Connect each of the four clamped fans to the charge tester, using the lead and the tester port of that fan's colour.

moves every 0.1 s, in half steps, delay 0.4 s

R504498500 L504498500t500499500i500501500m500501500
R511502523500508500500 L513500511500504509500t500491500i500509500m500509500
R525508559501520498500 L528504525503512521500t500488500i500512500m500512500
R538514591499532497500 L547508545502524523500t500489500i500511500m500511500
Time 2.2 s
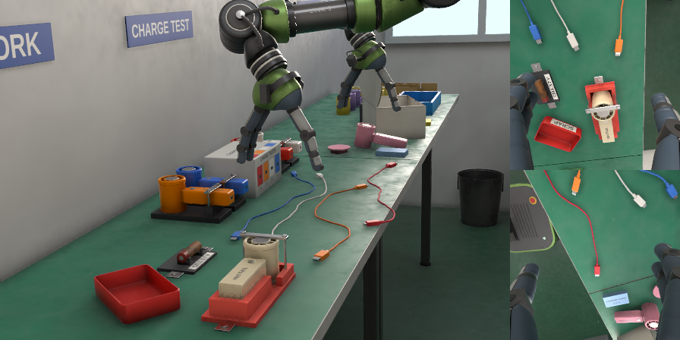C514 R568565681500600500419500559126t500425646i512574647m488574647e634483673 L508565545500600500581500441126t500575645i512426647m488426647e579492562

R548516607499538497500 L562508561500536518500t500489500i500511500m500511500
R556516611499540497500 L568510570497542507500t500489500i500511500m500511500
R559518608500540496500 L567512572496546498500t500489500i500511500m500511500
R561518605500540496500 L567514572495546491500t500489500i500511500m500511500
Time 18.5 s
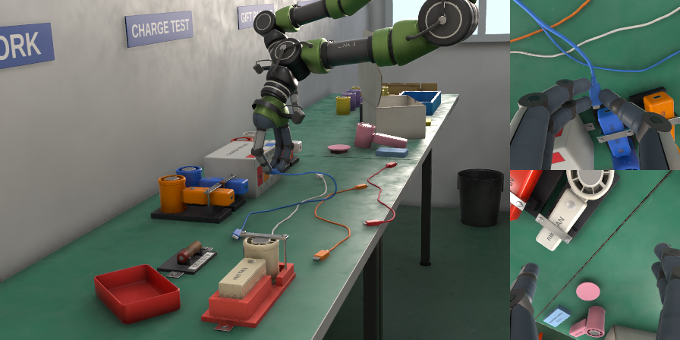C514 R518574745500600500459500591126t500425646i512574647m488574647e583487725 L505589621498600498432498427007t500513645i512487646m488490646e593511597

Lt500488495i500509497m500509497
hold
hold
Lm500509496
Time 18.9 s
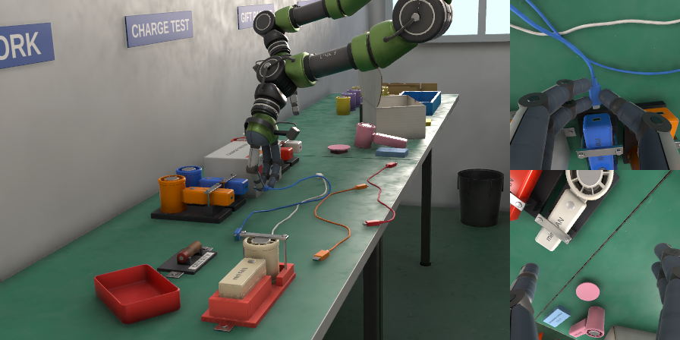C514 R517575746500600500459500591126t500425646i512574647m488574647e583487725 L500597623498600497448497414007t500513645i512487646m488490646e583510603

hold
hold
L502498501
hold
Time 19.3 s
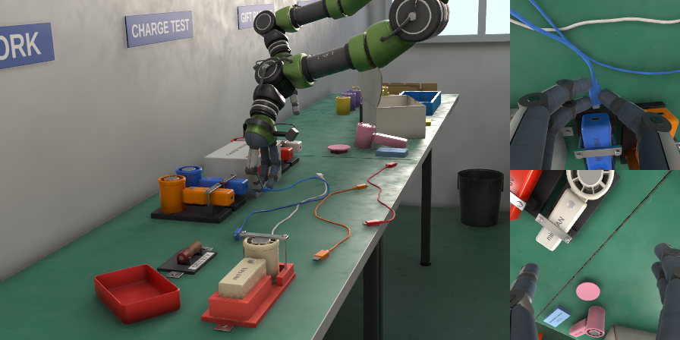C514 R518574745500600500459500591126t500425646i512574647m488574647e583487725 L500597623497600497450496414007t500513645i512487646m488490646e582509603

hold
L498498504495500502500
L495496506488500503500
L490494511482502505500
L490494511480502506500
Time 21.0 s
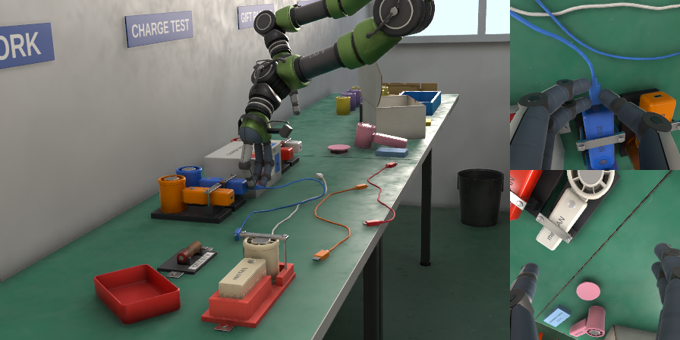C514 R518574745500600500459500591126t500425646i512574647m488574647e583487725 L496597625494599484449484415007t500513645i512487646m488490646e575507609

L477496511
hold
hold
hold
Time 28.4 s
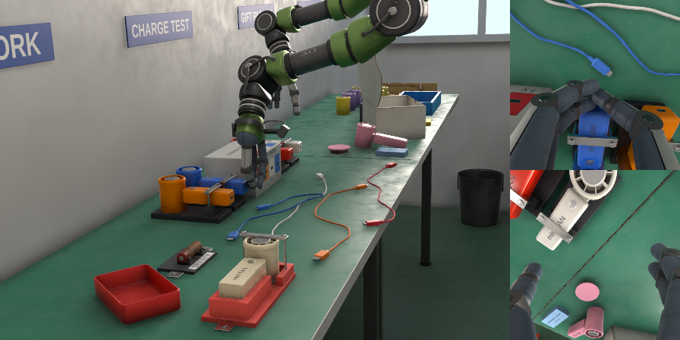C514 R519575744498600501455498589119t500431646i512567647m488567647e585490723 L495597625501600500464500407000t500506645i512496646m488494646e573507607

R531508468513454515500t500513496i500487496m500487496 L511490496
R531508468512454512500t500512492i500488492m500488492 L519476493i500499500
R533508469512454512500t500513485i500487485m500487485 L524462492
R533508469511454510500t500512488i500489488m500489488 L525450490
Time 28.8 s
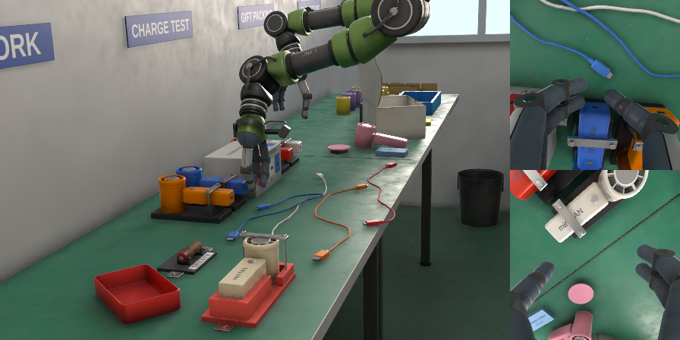C514 R523576739490599506437489577091t500446645i512553646m488553646e595499716 L496597625501600500464500407022t500520646i512482647m488480647e573507607

R533508467510452507500t500511492i500489492m500489492 L522446491
R533508469510452503500t500511497i500490497m500490497 L516446494
R531508468511452501500t500506499i500494499m500494499 L511450496
R530508470509452500500t500505500i500495500m500495500 L505466498
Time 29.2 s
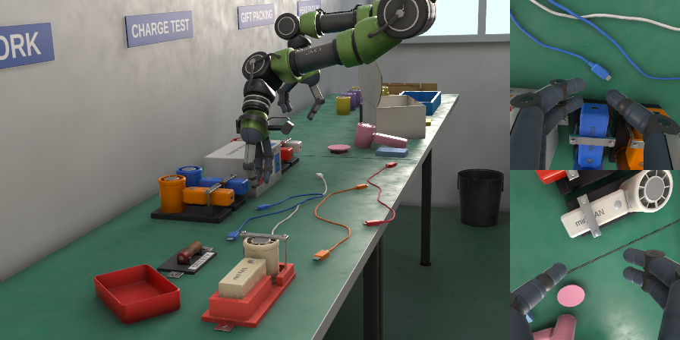C514 R528578735480598508421479557057t500462637i512536638m488536638e605504710 L498594624501600500464500407024t500521646i512480646m488479647e577508605

R531508468508452497500i500498500m500498500 L503480499
R531508468506452496500t500506497i500496499m500496499
R531506468507452495500t500503500i500497500m500497500
R531508468506452492500t500506497i500495498m500495498
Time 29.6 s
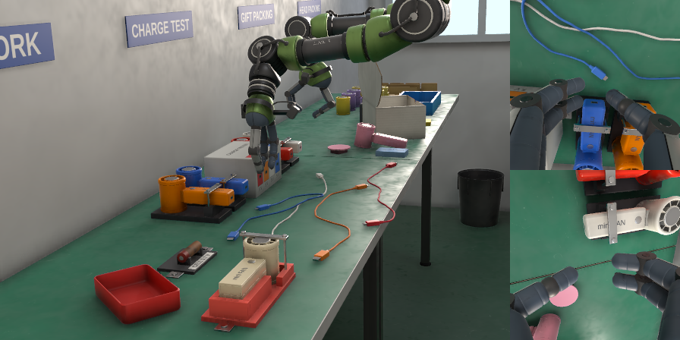C514 R533579730475596508409474533032t500475630i512524630m488524630e612507705 L501585623501600500464500407024t500521646i512480646m488479647e582510603

R530508470506452492500t500500501i500499500m500499500
R530508470505452489500i500500501m500500501
R530508470506452487500
R528506469506452487500
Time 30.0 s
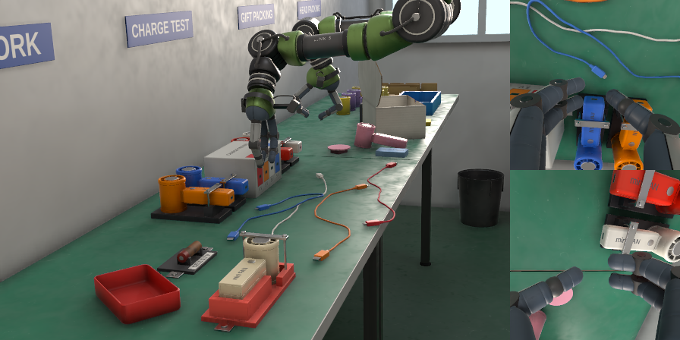C514 R537580724475597505403474506024t500480628i512521630m488521630e618509702 L501583623501600500464500407024t500521646i512480646m488479647e583510602

R528508469505452485500
R530508470505454485500
R530508470505454485500
R528506469504454487500
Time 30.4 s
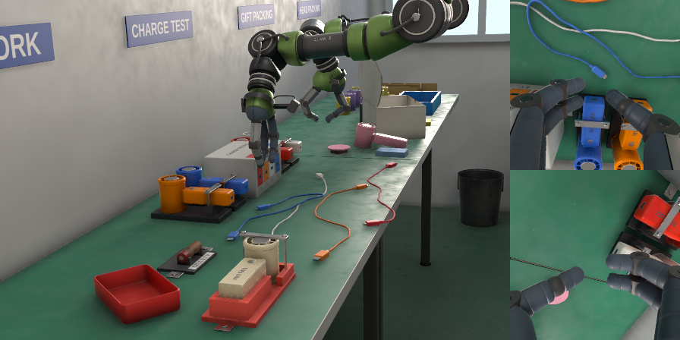C514 R542582719479598502404480479022t500480629i512519631m488519631e621510700 L501583623501600500464500407024t500521646i512480646m488479647e583510602

R528506469504452487500
R528508469503452488500
R531508468503452490500
R531508468502452492500
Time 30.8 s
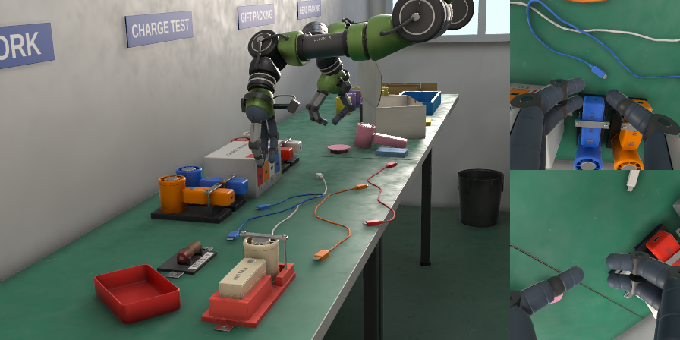C514 R547583714487599500412489453023t500480629i512520631m488520631e623510698 L501583623501600500464500407024t500521646i512480646m488479647e583510602

R531508468502450492500
R531508468501450494500
R531508468503452495500
R532508471502456496500
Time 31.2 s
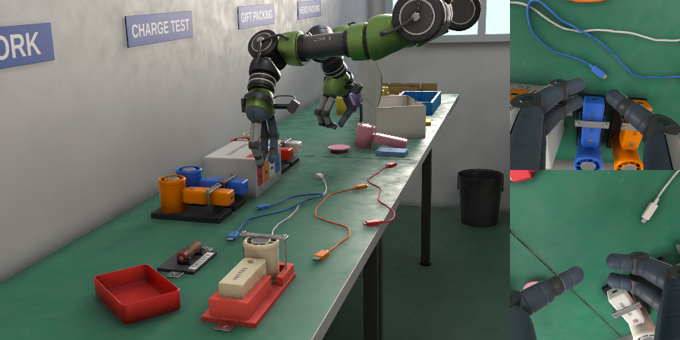C514 R551585709494600500427496431023t500480629i512520631m488520631e626511697 L501583623501600500464500407024t500521646i512480646m488479647e583510602

R527508471501462498500
R521506479499474497500
hold
hold
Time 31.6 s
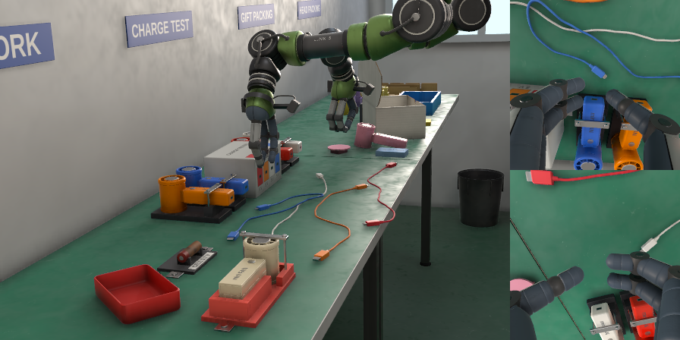C514 R556586704499600500449499414023t500480629i512520631m488520631e632511696 L501583623501600500464500407024t500521646i512480646m488479647e583510602

hold
hold
hold
hold
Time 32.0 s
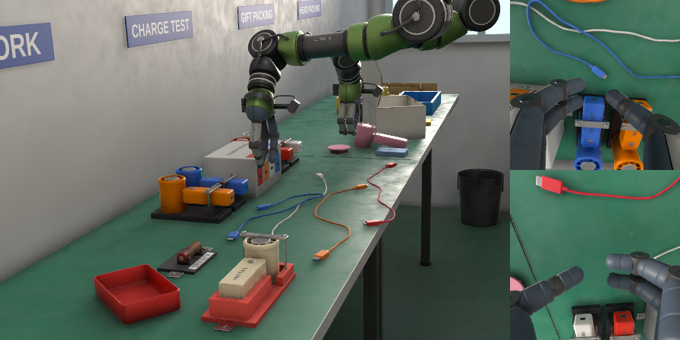C514 R559587700500600500465500406023t500480629i512520631m488520631e636512696 L501583623501600500464500407024t500521646i512480646m488479647e583510602

R502500501
hold
R502500501
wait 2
B501502500
B503509500
B506520500
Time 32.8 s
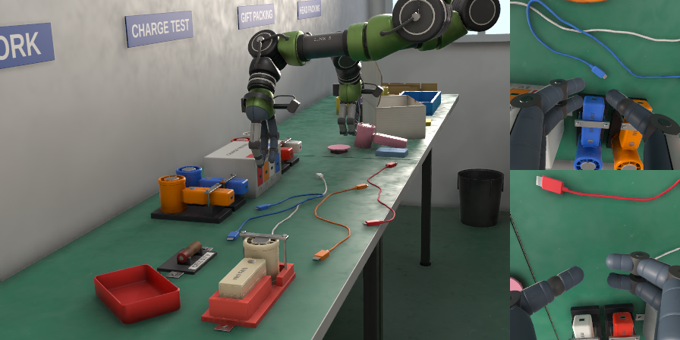C514 R559588700500600500465500406023t500480629i512520631m488520631e636512696 L501583623501600500464500407024t500521646i512480646m488479647e583510602

B509531500
B512540500
B514548500
B516555501
B517560501
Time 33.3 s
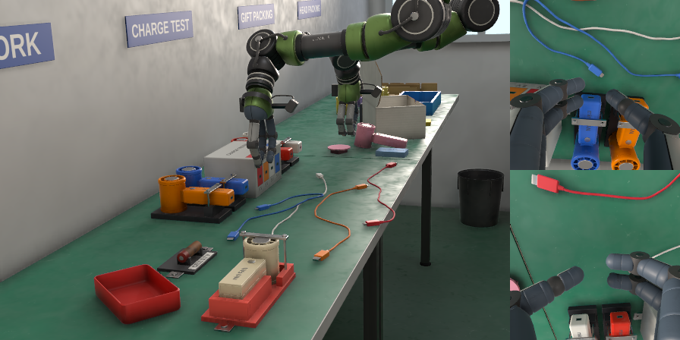C514 R558588698500600499465499406023t500480629i512520631m488520631e634512693 L499582621501600499465500407024t500521646i512480646m488479647e580510599

B518562500
B519563500
B519563500
B518561500
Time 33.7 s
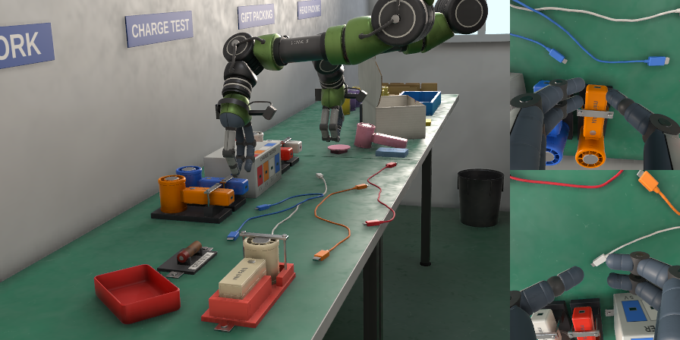C514 R544588681500600500465500406023t500480629i512520631m488520631e621512677 L486583604501600500465500406024t500521646i512480646m488479647e568510583

B516556500
B515550501
B513543501
B510535500
